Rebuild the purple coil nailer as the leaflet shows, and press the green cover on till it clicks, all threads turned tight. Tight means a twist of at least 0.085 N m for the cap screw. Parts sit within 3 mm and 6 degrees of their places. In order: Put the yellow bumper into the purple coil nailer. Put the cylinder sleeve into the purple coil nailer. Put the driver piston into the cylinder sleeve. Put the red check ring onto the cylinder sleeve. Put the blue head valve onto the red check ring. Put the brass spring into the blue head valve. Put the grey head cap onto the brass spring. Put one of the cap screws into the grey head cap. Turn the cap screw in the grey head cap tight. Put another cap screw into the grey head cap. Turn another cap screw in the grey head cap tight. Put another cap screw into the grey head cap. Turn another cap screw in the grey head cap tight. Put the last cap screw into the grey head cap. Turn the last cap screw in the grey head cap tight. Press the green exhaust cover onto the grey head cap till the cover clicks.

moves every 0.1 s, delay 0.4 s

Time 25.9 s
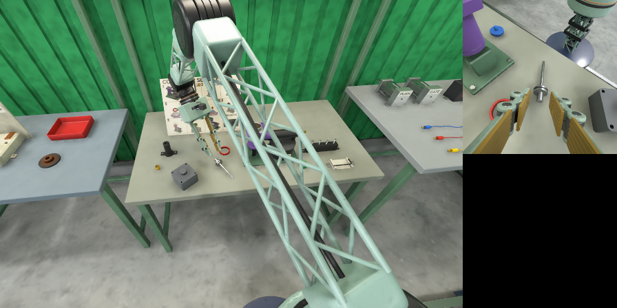C548 R478680427539580455424501436040e484536384

R501514498
R500513499
R500508499
hold
hold
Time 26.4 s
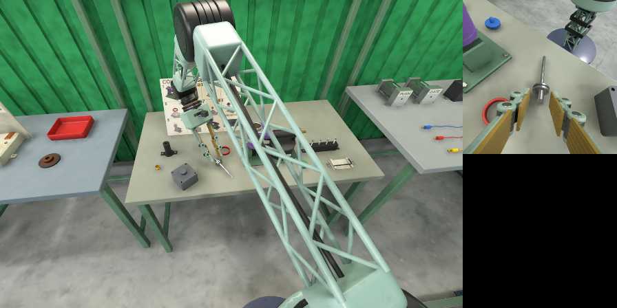C548 R479689425538581455423500436040e484540386

R500499501500499501467
hold
hold
hold
hold
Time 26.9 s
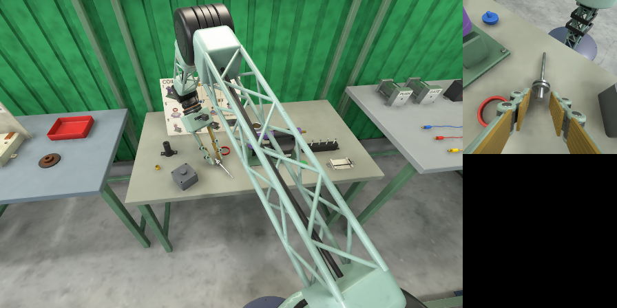C548 R479692425538581456424500435040e484541386

hold
hold
hold
R501489499501501500500
R502475500502501501500
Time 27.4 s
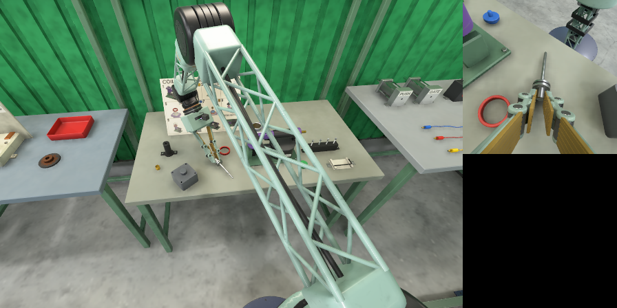C548 R479692425538581456424500435015e484541386

R505460501505501503500
R508454502507502505500
R510450501509503506500
R511450501510503506500
R511450501510503506500
R511450502510503506500
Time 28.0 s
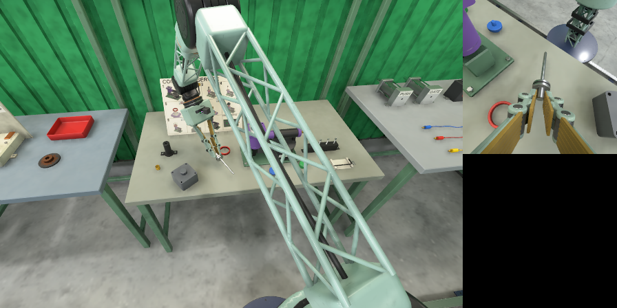C548 R481677425534586461423502436015e489524380

R511451502510504506500
R512451502511504506500
R513452502512504507500
R514452502514504507500
R517455502515505508500
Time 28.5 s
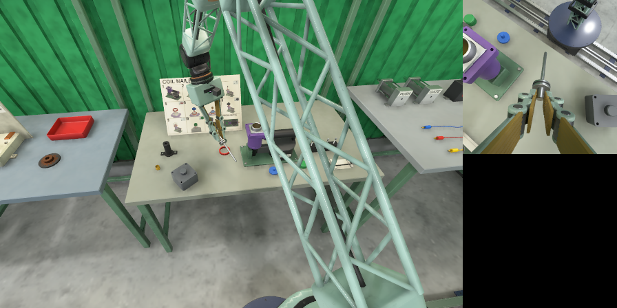C548 R486653426522595477419504441015e500496366

R520460503516506508500
R524465504518507509500
R526471504519508510500
R529478504520509510500
R531484505520510509500
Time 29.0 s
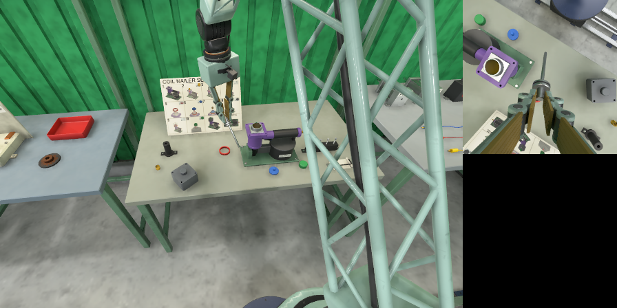C548 R495628427507600503414507450015e516469343

R533487505520511509500
R534487505520511508500
R534488505520511508500
R533490505519510507500
R535494505516509505500
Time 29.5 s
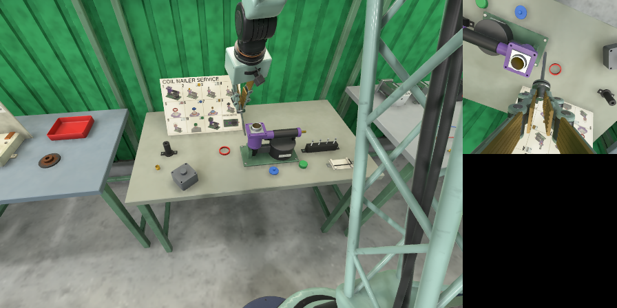C548 R510615429492591540406505468015e533452320

R522503504511507503500
R511508503506504501500
R504507502
hold
hold
